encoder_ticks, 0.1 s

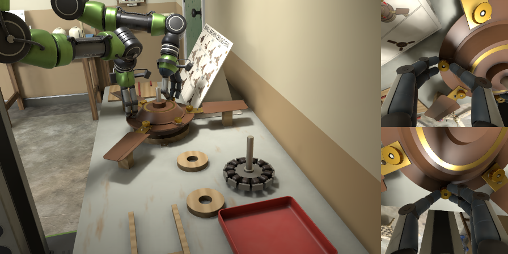R joints -38 -6 88 35 -69 107, 331 36 85, 1 -7 -100, 20 -98 7, 11, tips 0 -15 144, 12 13 145, -12 14 146. L joints -9 12 68 32 -98 62, 487 107 91, 4 5 -100, -60 -80 -6, 19, tips 0 18 145, 12 -18 147, -12 -18 146. Torso joints 833. Base. Camera 312 -995 526, 19 87 -45, 97 -23 -4
1618,1978,3053,2443,1266,3269,11,0,-15,144,12,13,145,-12,14,146,1945,2181,2826,2410,937,2748,19,0,18,145,12,-18,147,-12,-18,146,833,0,0,2048

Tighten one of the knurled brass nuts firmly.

1566,1932,3094,2249,1496,3748,0,0,4,134,12,-2,140,-12,-4,139,1955,2115,2917,2469,1140,3074,20,0,19,144,12,-18,146,-12,-18,146,833,0,0,2048
